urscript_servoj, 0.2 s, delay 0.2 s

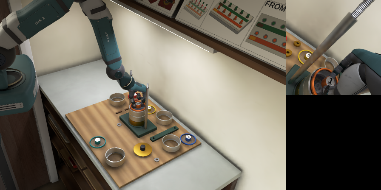R joints -6 51 116 -24 0, 572 71 141, 0 0 -100, 99 11 0, 10, tips 15 29 124, 15 63 125, 7 45 63. Torso joints 876. Base. Camera 242 -935 928, 27 77 -57, 95 -31 3
servoj([-0.1080, 0.8834, 2.0277, -0.4133, 0.0016])
rq_move(228)
set_thumb([0.015, 0.029, 0.124])
set_index([0.015, 0.063, 0.125])
set_middle([0.007, 0.045, 0.063])
set_torso([0.876])
set_base([0.000, 0.000, 0.0000])

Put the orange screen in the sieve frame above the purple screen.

servoj([-0.1082, 0.9511, 1.9947, -0.4486, 0.0018])
rq_move(255)
set_thumb([0.016, 0.045, 0.119])
set_index([0.018, 0.048, 0.120])
set_base([0.000, 0.000, 0.0004])
